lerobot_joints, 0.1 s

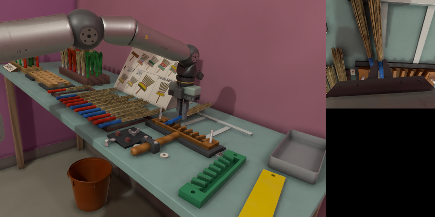R joints -20 71 15 37 -15 73 -16, 699 304 45, 0 0 -100, 72 -70 0, 12. Torso joints 535. Camera 513 -521 373, 13 93 -34, 99 -11 8
{"j1.pos": -20.2, "j2.pos": 70.6, "j3.pos": 15.3, "j4.pos": 37.2, "j5.pos": -15.3, "j6.pos": 73.3, "j7.pos": -15.9, "grip.pos": 11, "t1.pos": 534.8}

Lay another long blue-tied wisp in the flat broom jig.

{"j1.pos": -20.2, "j2.pos": 72.1, "j3.pos": 15.2, "j4.pos": 36.7, "j5.pos": -15.2, "j6.pos": 72.5, "j7.pos": -16.0, "grip.pos": 0, "t1.pos": 534.8}
